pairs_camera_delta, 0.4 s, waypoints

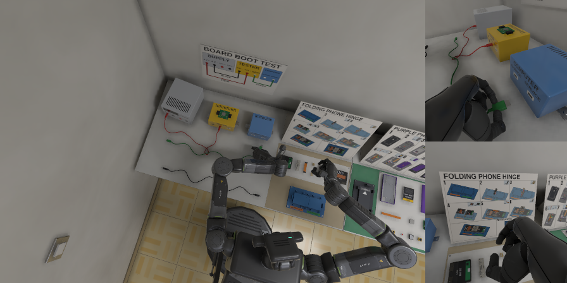R 518 122 1209, -35 -12 93, 72 -67 19, 9, tips 18 30 106, 18 64 108, 6 43 74, -10 40 66, -21 39 60. L 278 47 1424, 14 -23 96, 95 30 -7, 5, tips 18 -33 106, 19 -60 108, 7 -45 63, -10 -43 56, -22 -42 51. Base. Camera 1416, 0 -26 -97

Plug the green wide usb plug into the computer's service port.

R: position x=+0 y=+0 z=+0 rotation rx=+0.0 ry=+0.1 rz=+0.0 grip=+1 thumb thumb_x=+0 thumb_y=+0 thumb_z=+0 index index_x=+0 index_y=+0 index_z=+0 middle middle_x=+0 middle_y=+0 middle_z=+0 ring ring_x=+0 ring_y=+1 ring_z=+0 little little_x=+0 little_y=+0 little_z=+0 | L: position x=+6 y=-10 z=+6 rotation rx=+0.0 ry=-0.3 rz=-1.7 grip=-5 thumb thumb_x=+0 thumb_y=-7 thumb_z=-4 index index_x=+1 index_y=+9 index_z=-6 middle middle_x=+0 middle_y=+0 middle_z=-1 ring ring_x=+0 ring_y=+0 ring_z=+0 little little_x=+0 little_y=+0 little_z=+0 | base forward=+0 left=+0 turn_left=+0.0
